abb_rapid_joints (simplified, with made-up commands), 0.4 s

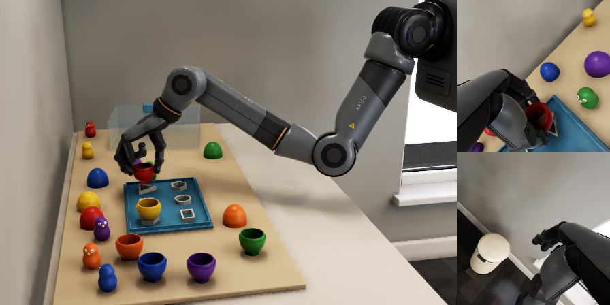R joints 3 0 -18 144 -11 -111 12, 428 -183 991, 0 0 -100, 100 0 0, 96, tips 17 -13 122, 29 106 123, 6 107 125, -18 107 121. L joints -3 25 57 100 7 -84 15, 263 744 898, -1 0 -100, -36 -93 0, 41, tips 16 -17 124, 26 -75 125, 6 -73 124, -14 -43 57. Torso joints 651. Base. Camera -968 1015 1386, 88 -34 -34, -36 -93 -1
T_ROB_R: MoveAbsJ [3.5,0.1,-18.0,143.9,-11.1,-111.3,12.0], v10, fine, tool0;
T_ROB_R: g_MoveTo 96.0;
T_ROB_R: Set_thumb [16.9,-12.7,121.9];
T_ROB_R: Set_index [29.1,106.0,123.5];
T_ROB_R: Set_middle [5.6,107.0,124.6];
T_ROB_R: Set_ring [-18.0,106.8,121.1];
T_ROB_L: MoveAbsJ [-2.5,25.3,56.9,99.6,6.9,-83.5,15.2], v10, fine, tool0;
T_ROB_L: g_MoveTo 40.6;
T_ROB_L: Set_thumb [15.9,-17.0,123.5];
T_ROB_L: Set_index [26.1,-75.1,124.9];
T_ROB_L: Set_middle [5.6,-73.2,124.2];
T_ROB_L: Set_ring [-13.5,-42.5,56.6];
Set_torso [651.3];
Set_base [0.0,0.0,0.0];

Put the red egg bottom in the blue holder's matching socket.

T_ROB_R: Set_thumb [16.8,-12.7,121.9];
T_ROB_R: Set_index [29.1,105.9,123.5];
T_ROB_L: MoveAbsJ [-2.5,25.0,57.1,99.6,7.1,-83.1,15.2], v10, fine, tool0;
T_ROB_L: g_MoveTo 26.2;
T_ROB_L: Set_thumb [19.3,-44.1,117.4];
T_ROB_L: Set_index [25.2,-60.7,122.3];
T_ROB_L: Set_middle [5.6,-60.8,120.2];
T_ROB_L: Set_ring [-13.4,-42.6,56.5];
